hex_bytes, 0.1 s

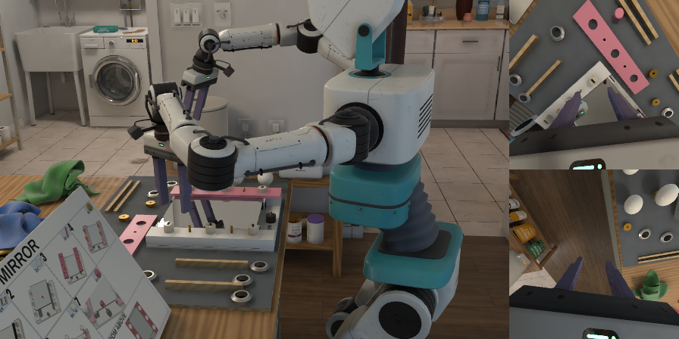R -212 478 1758, -28 95 16, -49 0 -87, 56. L -200 545 1245, 1 100 0, -77 1 64, 65. Base. Camera 651, -1 35 94, 100 2 0

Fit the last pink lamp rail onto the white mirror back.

8008008008008008008FC8AA8E282F80780262D7D5800800800
